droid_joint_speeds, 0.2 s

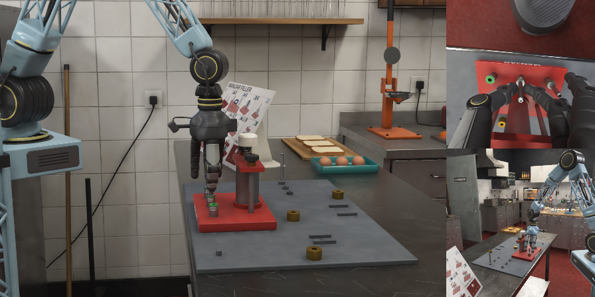R joints 59 22 5 124 -4 34 -110, 360 -428 104, 0 -1 -100, 52 85 0, 8, tips 0 -17 176, 30 95 176, 0 15 179, -30 94 176. Torso joints 528. Base. Camera -505 -1506 465, 63 75 -20, 77 -64 0

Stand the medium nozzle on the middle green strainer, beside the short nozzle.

[0.00, 0.00, 0.00, 0.00, 0.00, 0.00, 0.00, 0.92, 0.000, -0.023, 0.001, 0.000, 0.010, -0.005, 0.000, 0.014, 0.000, 0.000, 0.010, -0.005, 0.000, 0.000, 0.000, 0.00]
